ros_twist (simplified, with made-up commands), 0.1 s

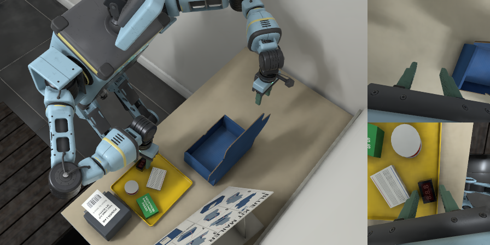R 363 -214 29, 3 -17 -98, -99 -15 0, 45. L 601 251 151, 9 0 -100, -10 -99 -1, 50. Base. Camera 822 -627 1330, -29 43 -86, 80 60 3

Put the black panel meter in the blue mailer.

right_twist: {linear: {x: 0.002, y: -0.001, z: -0.003}, angular: {x: 0.00, y: 0.00, z: 0.00}}
right_gripper: {position: 0.041}
left_twist: {linear: {x: 0.000, y: 0.000, z: 0.000}, angular: {x: 0.00, y: 0.00, z: 0.00}}
left_gripper: {position: 0.050}
cmd_vel: {linear: {x: 0.000, y: 0.000}, angular: {z: 0.00}}
